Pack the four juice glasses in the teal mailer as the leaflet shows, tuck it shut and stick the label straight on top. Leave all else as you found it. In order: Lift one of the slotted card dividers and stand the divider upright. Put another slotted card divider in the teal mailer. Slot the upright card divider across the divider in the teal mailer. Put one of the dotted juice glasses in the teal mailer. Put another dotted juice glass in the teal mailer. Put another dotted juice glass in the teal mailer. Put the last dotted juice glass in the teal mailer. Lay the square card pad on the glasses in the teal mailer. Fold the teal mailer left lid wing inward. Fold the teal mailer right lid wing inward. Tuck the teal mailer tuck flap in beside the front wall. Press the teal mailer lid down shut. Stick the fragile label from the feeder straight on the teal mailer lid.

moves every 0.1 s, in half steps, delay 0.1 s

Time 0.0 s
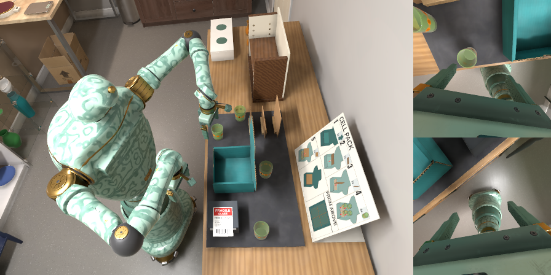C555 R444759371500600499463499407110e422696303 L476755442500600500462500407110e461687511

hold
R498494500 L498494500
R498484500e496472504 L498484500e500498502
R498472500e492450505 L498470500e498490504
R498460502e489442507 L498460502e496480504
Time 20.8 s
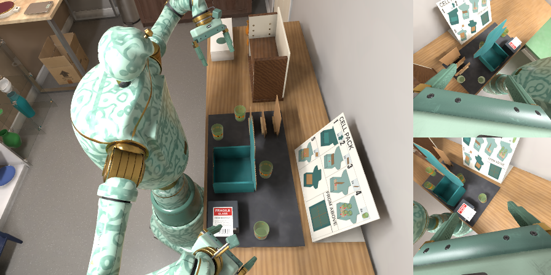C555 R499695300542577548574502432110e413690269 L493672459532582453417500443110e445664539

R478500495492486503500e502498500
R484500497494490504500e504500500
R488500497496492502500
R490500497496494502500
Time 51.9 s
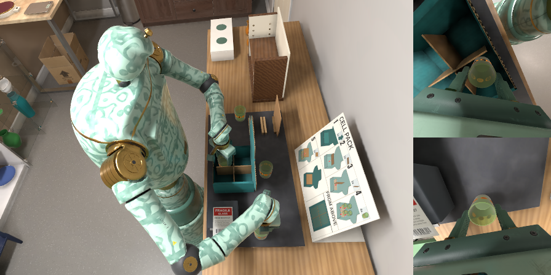C555 R522772331499600500600501500056e464708291 L488772408500600500430500572057e476722479

R500466500
R500458500
R500460500
R500474500
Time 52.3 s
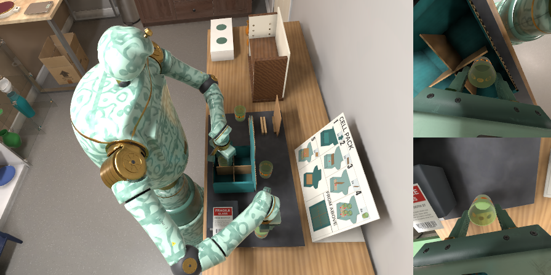C555 R522765331500600500600500500056e464705289 L488773408500600500430500572057e476723479

R500490500
hold
hold
L500498500
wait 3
R487478513500510500500 L498498500500500500510
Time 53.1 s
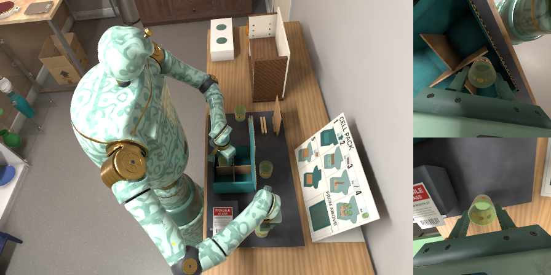C555 R523763331499600500600501500056e464704289 L488773408500600500430500572057e476723479

R476454528502520502500 L498500500500500500503
R463438546502528504500
R454432559502536506500 L498496502
R447436575502538504500 L498474502
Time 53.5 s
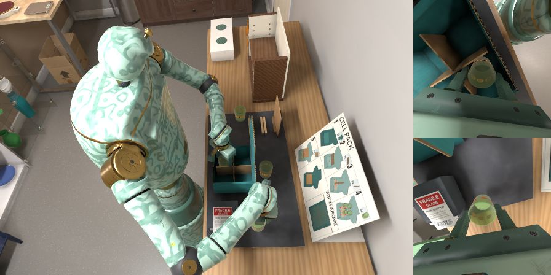C555 R518756336499600501599502488056e465701287 L488773408500600500430500572060e476723479

R446448583502538502500 L498450502
R446464593500536502500 L498430500
R447480597500534502500 L500426506500498500500
R447492599498532500500 L510442535498486502500e520464535
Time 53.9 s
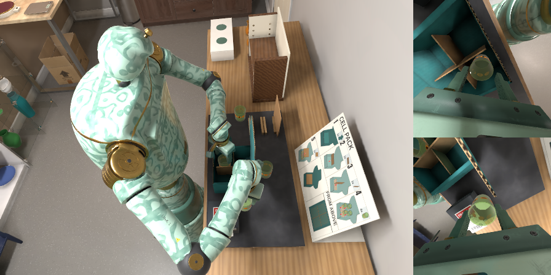C555 R507745353498600502592503461056e472696290 L488764408501600500430501572060e480718480

R449498601498532498500 L520464565494474504518e493478572
R449500603496532498500 L524486590490464503500e465492598
R451500599496528498500 L527502600488460503500e447498607
R458500583498524498500 L531510604488460505500e435496606
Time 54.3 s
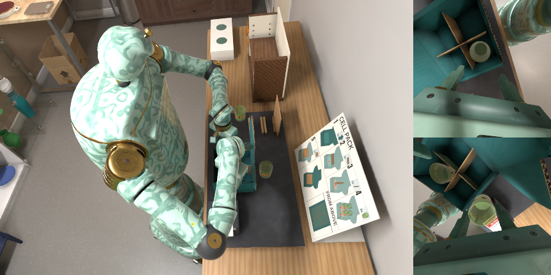C555 R496745374499600501580501440056e483697303 L491755420500600495419503559078e480712493

R468500562500520498500 L531512602488462505500e429490597
R480500535500512500500 L531510600486464505500
R491500515 L533510600484466505500
L535510599482470505500
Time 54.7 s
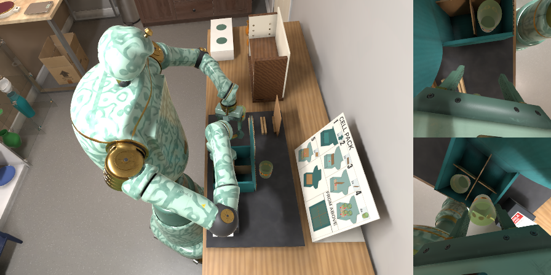C555 R489745387500600499571499429056e490697316 L498758442499599485406504533078e465710514

R498498502 L537512601480472507500
R498498500500502500500 L535510599476474506500
L536510597476476506500
R500500500500500500500 L533508580480482505500
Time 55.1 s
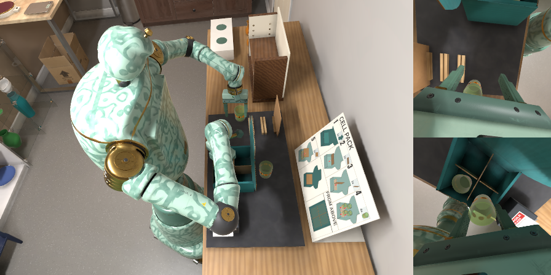C555 R488745388500600499570500429056e490697317 L505760464499595470401502512078e451703527

L526506562484486503500
L516502537490492501500
L505502516
hold
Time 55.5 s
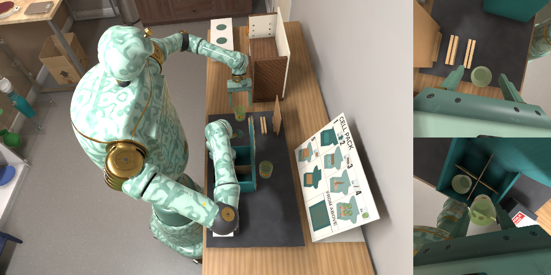C555 R488745388500600499570500429056e490697317 L510762477500591458400500502078e446700531

L500500500500500500500
hold
L498498500
L498498500
hold
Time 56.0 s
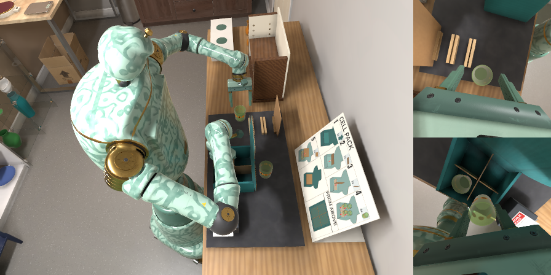C555 R488745388500600499570500429056e490697317 L510762478500591458400500501078e446700531

R498500500 L500502500
R500516500e490522499 L496514500500498500500
R500536500 L492528499
R498556500 L492536501
R498566500 L496538502
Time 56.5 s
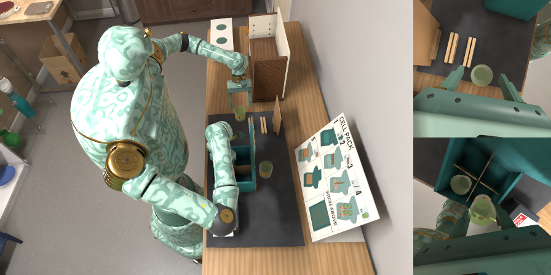C555 R489749388500600499570500429056e488701317 L510765478500591458400500501078e446701531

R498572500 L496536500
R498570498 L498532500
R498556498 L500518500
R498540498 L500506500500498500475
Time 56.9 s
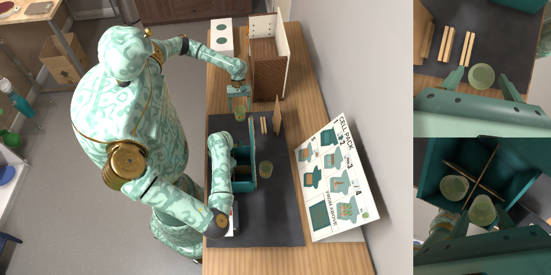C555 R489764388500600499570500429056e482711317 L509773478500591458400500501078e445704529

R498530500
R498524500e482520501
R500512500e488514501 L498498500500500500494
R500502500e496504500 L498496500
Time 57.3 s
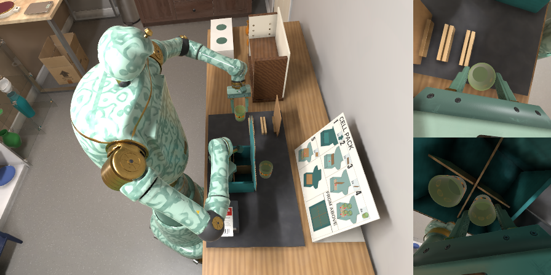C555 R488771388500600500570500429056e478715317 L509774478500591458400500500057e445705529

Re500500498 L500482500
L500466500
L498458500
L498458500
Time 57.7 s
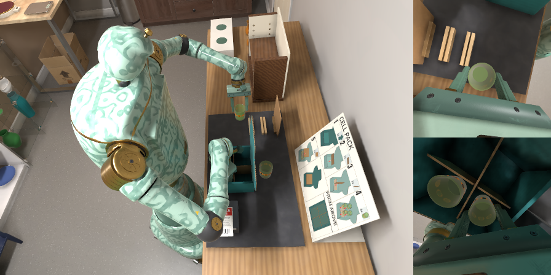C555 R488772388500600500570500429056e478716317 L509770478500591458400500500057e445703530

L500474500
hold
hold
R500498500
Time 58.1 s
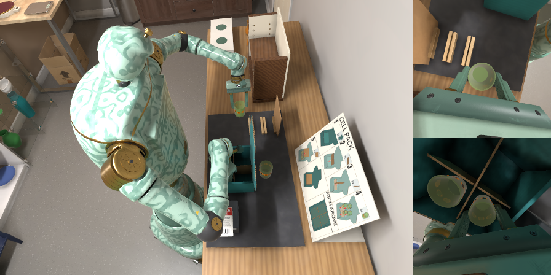C555 R488772388500600500570500429056e478716317 L509765478500591458400500500057e445700532

hold
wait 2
R498498500500500500510 L494486474498494500500
R500500500500500500504 L488472445498488500500
L481462423498482498500
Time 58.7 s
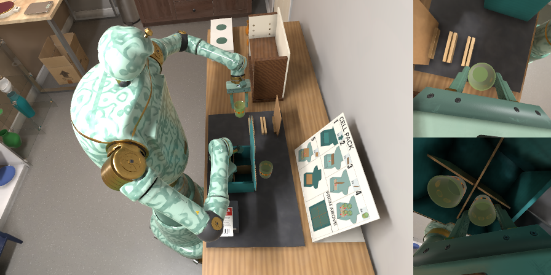C555 R488771388500600500570500429058e478716317 L509764476501590457400500498057e445700532

R498496498 L478458410498480498500
R498474500 L478456404496478498500
R500452500 L479456402496476500500
R502434500 L479458400496476500500
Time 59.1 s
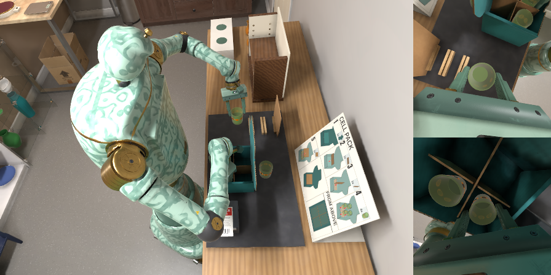C555 R488770388500600500570500429060e479715317 L505756458509590457401502483057e447701530

R502428494502500500500 L483462401498476500500
R508438470506494498500 L487468397498476500500e552548439
R516456443510488497518 L489474393498476500500e557552424
R523480419514482497500 L493482393498474502500e562548412
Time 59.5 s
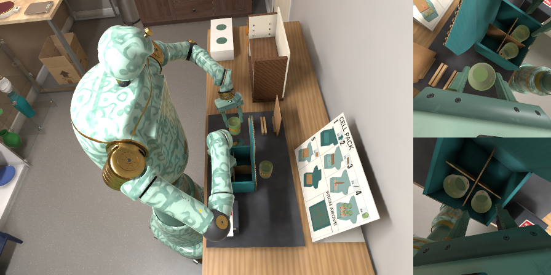C555 R489756386501600502571501430060e483706313 L502748437517589458406502466057e456709521

R526500406518480497500 L497488394500474502500e563540402
R529510400518478495500 L503496394500474502500e559536392
R533510398518478493500 L507500392500472502500e552530385
R539508404518474493500 L507504394500474504500e544524385
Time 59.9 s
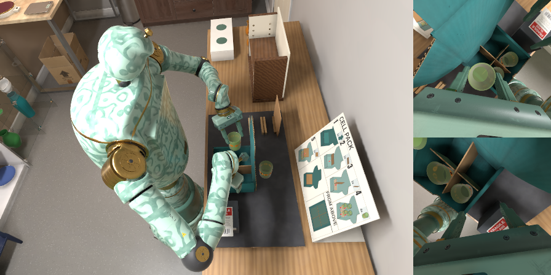C555 R495754367502599514581506441078e469704292 L502745414524589462414502449057e469718501

R550506413517468493500 L507504398500474504500e534516386
R569508432514462495500 L506506414500478502500e521510403
R585506456512456495500 L506504436500482502500e511504425
R595506484509452493500 L504504464500490502500
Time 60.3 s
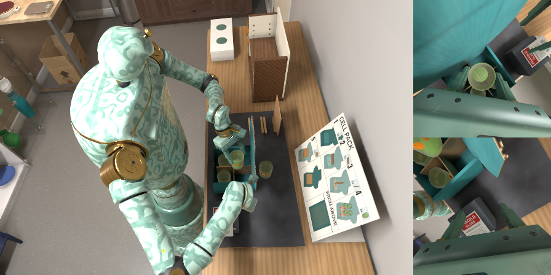C555 R506756349501596527592509462078e457699281 L504746393529590468425501434057e477722477

R600504507505450492500 L501500486
R601504523500452494500
R598502531500452494500 L500500502
R591504546501448492500
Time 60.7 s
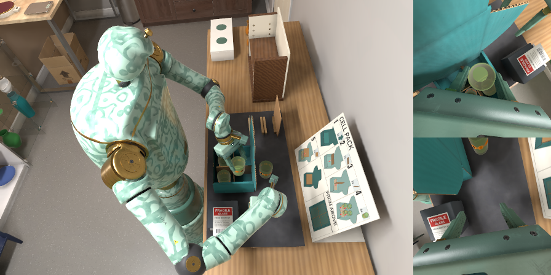C555 R527757349495595531600507497078e470702292 L504747388530590469428500430057e478722471

R576506563503446492500
R546506587504448496500 L498498500500498500500
R515506603506452498500
R489504607508458499500
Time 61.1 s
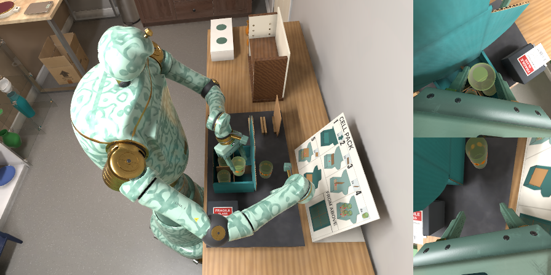C555 R543758361486594530594503534078e486703313 L505747388530590469429500430057e478722471

R473504608508464501500
R465504604508468503500
R465504602508470503500
R470504586506476502500
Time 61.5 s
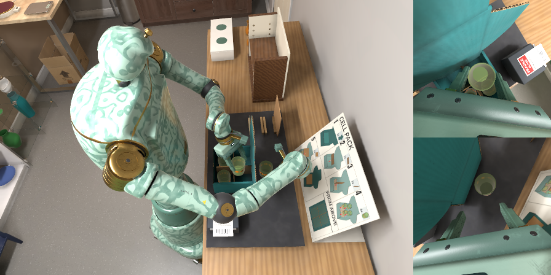C555 R539759383476592531581501559078e490704329 L504747387530590470429500430057e478722471

R475504566506482502500
R485500539504490500500
R493500516502494500500
R498500504
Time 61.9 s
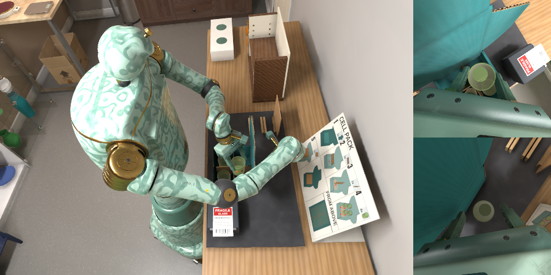C555 R534760398471591530572500570078e491705339 L504747388530590470429500430057e478722471

hold
hold
hold
hold
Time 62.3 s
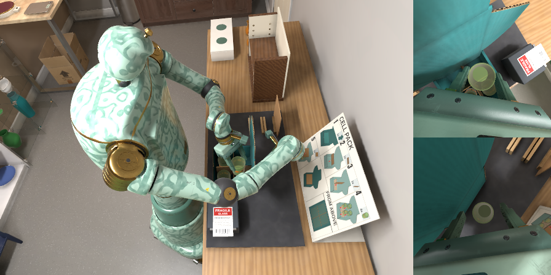C555 R534760398470590530571500570078e491705340 L504747388530590470429500430057e478722471

hold
R496514500 L514510499
R494528502 L528524500
R494536504 L524544500
R496538502498498498500 L512560499500500500500
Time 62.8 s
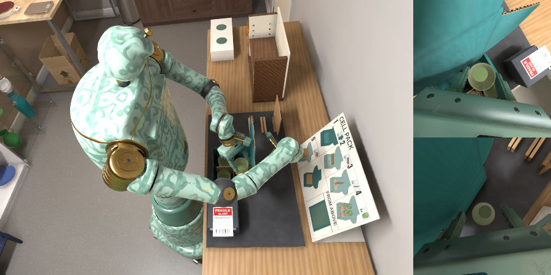C555 R533764399470590530571500570078e491706341 L508751387530591470429500430057e478722471

R498536500 L502570500
R498532500 L498572500
L500560500
R500506500500500500475 L500546500
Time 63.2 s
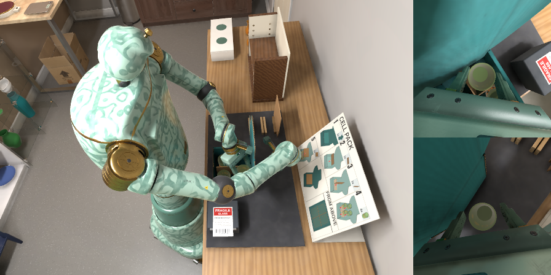C555 R533772399470591529570500571078e489708344 L509766387530591470429500430057e473726472

R500500500 L498532500
L498524500
L498512500
R498496500
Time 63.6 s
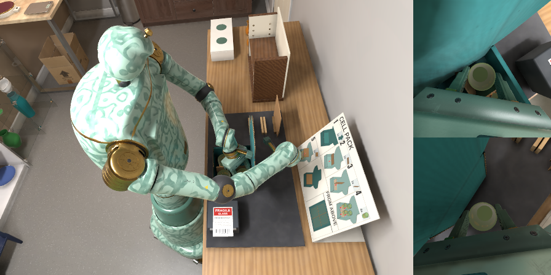C555 R533772399470591529570500571056e489708344 L509772387530591470429500430057e471728472

R500482500500500500495
R500466500
R500456498
R500458500 L500500500
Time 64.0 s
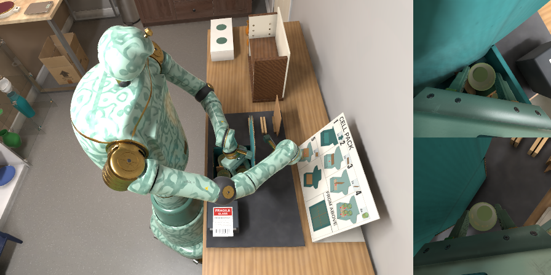C555 R533767399470591529571500571056e490708343 L509772387530591470429500430057e470728472

R500474500
hold
hold
R504490470498510500500 L500500500500500500510
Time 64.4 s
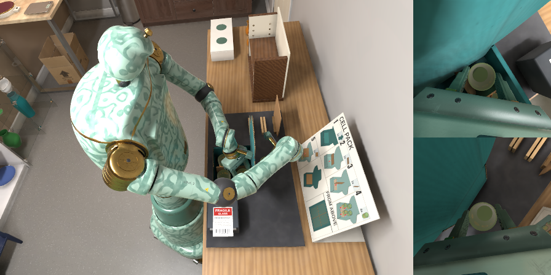C555 R533763399470591529570500571056e490706341 L509772387530591470429500430057e471728472

R506480438496522500500 L500500500500500500504
R510474410494530502500
R511470399492534501500 L498496500
R511466393490536501500 L498474500
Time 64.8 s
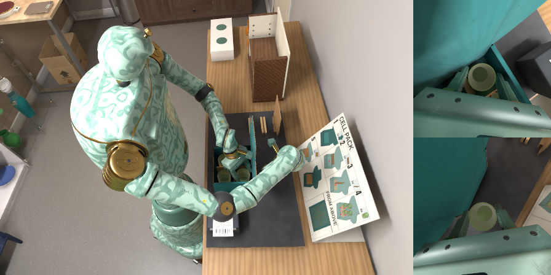C555 R535759385475592531581502558056e489706329 L509773387530591470429500430061e471728472

R509466390490538503500 L498448502
R512466389490538503500 L492430499
R507466390490538501500 L486426505502502500500
R489464397490540501500 L478430529504510500500
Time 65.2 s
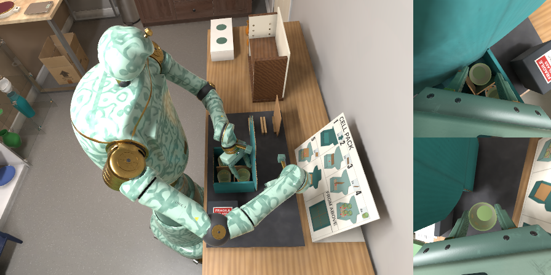C555 R537752362483594530594507533056e485702310 L508761388530591470429500430061e473727472

R464460405490544503500 L476440559506518502462
R432462437492540503500 L478456587508526503500
R408468470494536504500 L483468603510532503500
R394476501498530506500 L485476609510534503500
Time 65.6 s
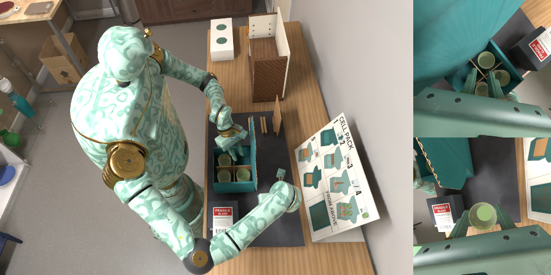C555 R527744345491596528600508503056e474696292 L504750401525592470419502441023e475722482

R392480523500524506500 L486476611510534503500
R401484545500524504500 L491478610512534503500
R411488566500528500500 L499478610512534503500
R436496588502532496500 L515482609514530505500
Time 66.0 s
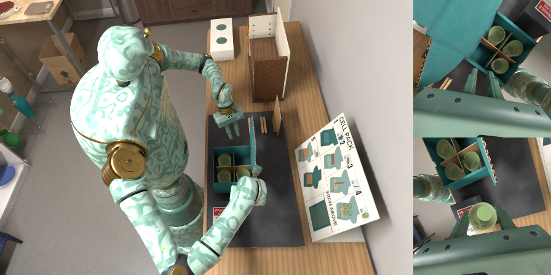C555 R506740351495596528598510482056e462692280 L501745424516594471407505463023e472713504

R463500604504534494500 L535486605516528507500e486454553
R488504613507534492500 L560492592517524509500
R508508615507532490500 L581498578519518509500
R520510614505530490500 L592502562519512509500
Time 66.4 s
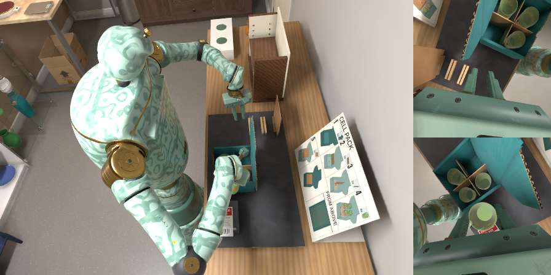C555 R499741372508595531591506459056e467697287 L510743445506598480402503482023e469704516

R522510614505532488500e556548596 L597504551520508507500
R522508616505532488500e549546606 L601502545518508505500
R521508612507530488500 L603502541516508503500
R518508593505526490500 L604500539512512499500
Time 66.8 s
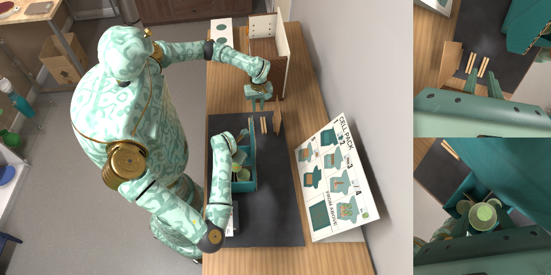C555 R504743396522593531579502439056e480707307 L531744456499600492401498490023e478699510

R513506571503520492500 L602498535510514497500
R507502543502512494500 L584496526508512495500
R503500518 L563496516506510494500
R500500504 L536498508
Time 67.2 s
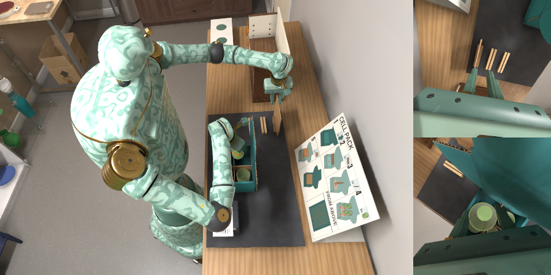C555 R506745409530591530571499430056e484710323 L550744463498600499400498499023e488695499

L516498503502502496500
L504500502
hold
R500498500500502500500
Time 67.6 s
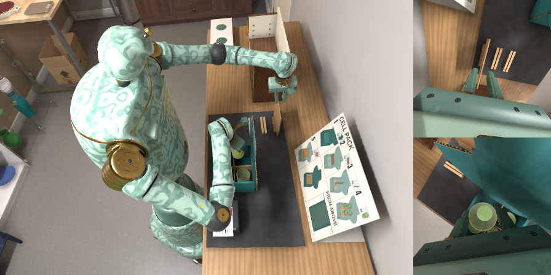C555 R506745410530591530571500430056e484711323 L554743464500600500400500501023e490694495

hold
R498500500500500500500
R498500500
R500500500 L498502500
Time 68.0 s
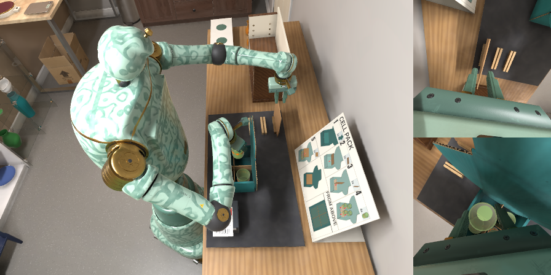C555 R506745410530591530571500429056e484711323 L554744463500600500400500501023e489695495

R514512501 L498514502
R524528500 L498530502
R520548499 L498540502
R510564499 L498542500
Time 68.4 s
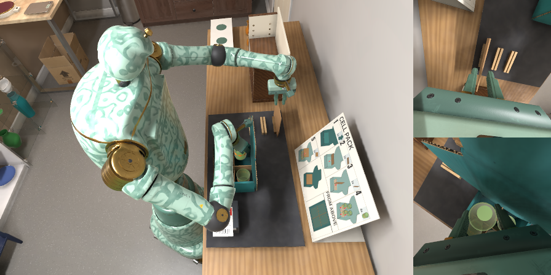C555 R510749410530591530571500429056e484712324 L554748464500600500400500501023e489696495

R500574498 L498538500
R496574498 L498530500
R496562500 L500518500
R498546500 L500506500500502500478
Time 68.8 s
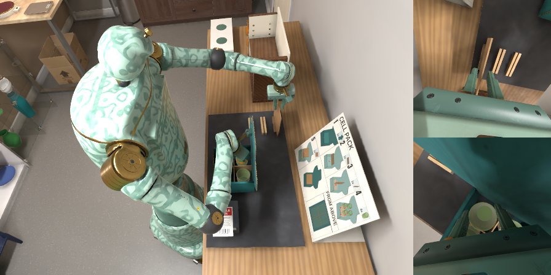C555 R511765410530591530571500429056e478718323 L553756464500600500400500501023e488700494

R498534500
R498526500 L498498500
R498514500
L502496500500500498500
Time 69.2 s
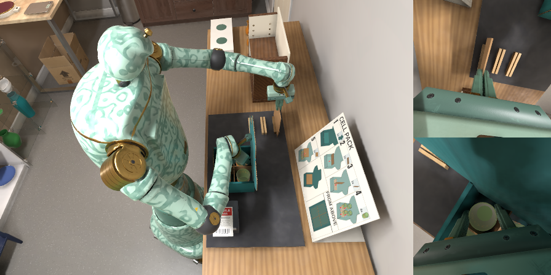C555 R510771410530591530571500429056e475721324 L553756464499600500400499502002e488700493

L502484500
L502470500
L502462500
L500464500
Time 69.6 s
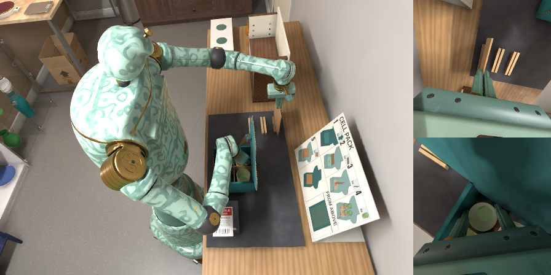C555 R510771410530590530571500429056e475721324 L553752464499600500400499501002e488699494

L500478500
hold
hold
hold
R500498500
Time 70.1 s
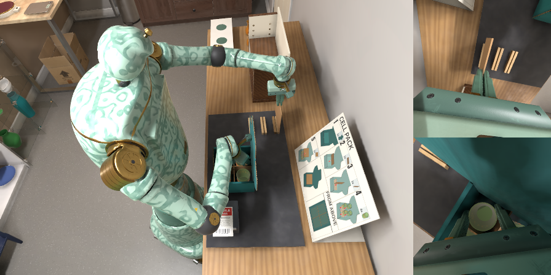C555 R510771410530591530571500429056e475721324 L553748464500600500400500502002e488697495

hold
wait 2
R498498500500500500510 L499480508500506506500
R498500500500500500504 L499462520499512514500
L492442532498516524500
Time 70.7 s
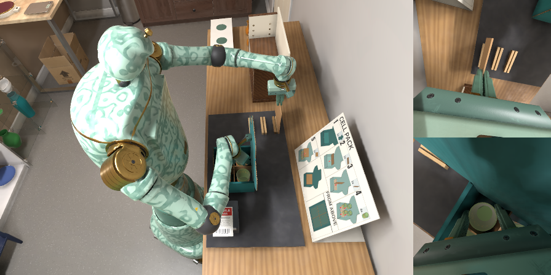C555 R510771410530591530571500429056e475721324 L553747465498600500400498503002e489696495

R500496500 L477430537496516530500
R500474500 L448434531490498533500
R498448500 L416450522486478535500
R492430499 L397474509482462531500
